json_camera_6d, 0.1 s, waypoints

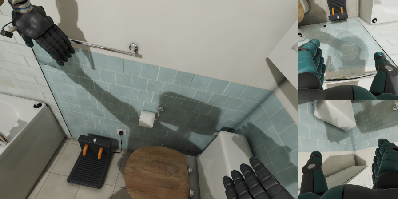R 288 248 325, 43 -4 90, -66 -69 29, 156, tips 0 -96 181, 43 93 184, 14 93 184, -14 93 184, -43 93 184. L -465 -232 659, -14 48 86, -94 -33 3, 156, tips 0 92 180, 43 -89 184, 14 -89 184, -14 -89 184, -43 -89 184. Camera 1067, 15 -69 -71
{"right": {"position": [0.288, 0.248, 0.325], "rotation": [-0.609, 0.725, 0.322, -0.664, -0.688, 0.292], "gripper": 0.156, "thumb": [0.000, -0.096, 0.181], "index": [0.043, 0.093, 0.184], "middle": [0.014, 0.093, 0.184], "ring": [-0.014, 0.093, 0.184], "little": [-0.043, 0.093, 0.184]}, "left": {"position": [-0.465, -0.232, 0.659], "rotation": [-0.298, 0.811, -0.504, -0.944, -0.329, 0.028], "gripper": 0.156, "thumb": [0.000, 0.092, 0.180], "index": [0.043, -0.089, 0.184], "middle": [0.014, -0.089, 0.184], "ring": [-0.014, -0.089, 0.184], "little": [-0.043, -0.089, 0.184]}}

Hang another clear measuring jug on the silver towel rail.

{"right": {"position": [0.288, 0.249, 0.325], "rotation": [-0.609, 0.724, 0.323, -0.664, -0.688, 0.291], "gripper": 0.156, "thumb": [0.000, -0.096, 0.181], "index": [0.043, 0.093, 0.184], "middle": [0.014, 0.093, 0.184], "ring": [-0.014, 0.093, 0.184], "little": [-0.043, 0.093, 0.184]}, "left": {"position": [-0.464, -0.238, 0.647], "rotation": [-0.297, 0.809, -0.508, -0.944, -0.329, 0.028], "gripper": 0.154, "thumb": [0.000, 0.092, 0.180], "index": [0.043, -0.089, 0.184], "middle": [0.014, -0.089, 0.184], "ring": [-0.014, -0.089, 0.184], "little": [-0.043, -0.089, 0.184]}}
